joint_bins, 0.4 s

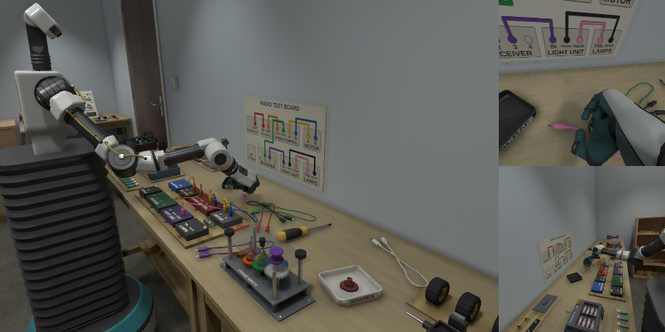R joints 29 39 67 46 -59 26, 571 -510 43, 19 42 -89, 83 -54 -8, 7, tips 17 31 106, 18 63 108, 6 43 74, -10 40 66, -21 39 59. Torso joints 341. Base. Camera -87 -1528 533, 53 79 -31, 83 -56 -3

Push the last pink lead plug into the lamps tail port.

157 131 81 177 125 46 19 128 128 128 128 128 128 128 128 128 128 128 128 128 128 128 128 128 128 128
